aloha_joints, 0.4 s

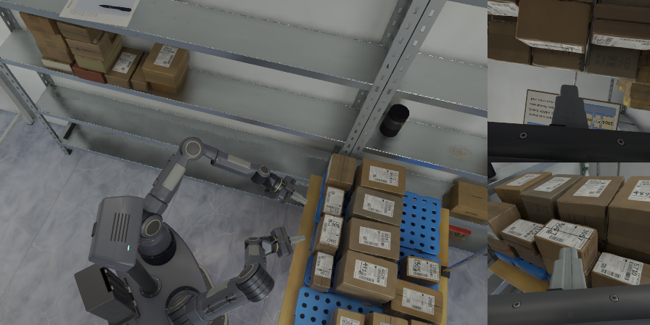R joints -8 43 9 117 37 -63 146, 594 -139 1045, 93 -18 -33, -21 -98 -6, 0. L joints 19 63 40 77 38 14 -103, 694 -7 1044, 56 -76 -33, 79 61 -6, 0. Torso joints 577. Base. Camera 112 -446 2583, 25 41 -87, 87 -49 2
[0.331, 1.097, 0.702, 1.346, 0.671, 0.239, -1.795, 0.00, -0.146, 0.751, 0.159, 2.046, 0.645, -1.095, 2.542, 0.00, 0.577, 0.000, 0.000, 0.000]

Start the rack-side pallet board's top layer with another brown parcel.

[0.425, 1.047, 0.791, 1.475, 0.688, 0.131, -1.823, 0.00, -0.175, 0.728, 0.179, 2.068, 0.651, -1.106, 2.534, 0.00, 0.577, 0.000, 0.000, 0.000]
